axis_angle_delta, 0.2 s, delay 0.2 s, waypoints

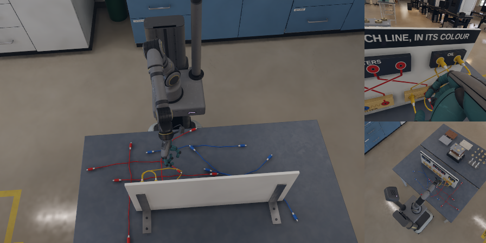R 563 12 239, 26 51 -82, 74 -65 -17, 14, tips 14 20 90, 14 58 91, 5 36 63. Base. Camera 1218 40 1574, -54 1 -84, 7 100 -3

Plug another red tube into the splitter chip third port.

position: -1.8 9.3 -7.0; rotation: 0.29 -0.16 0.94 25.2; gripper: 1.5; thumb: 0.0 -0.1 0.0; index: 0.0 0.0 0.0; middle: 0.0 0.1 0.0
base: 0.0 0.0 0.0
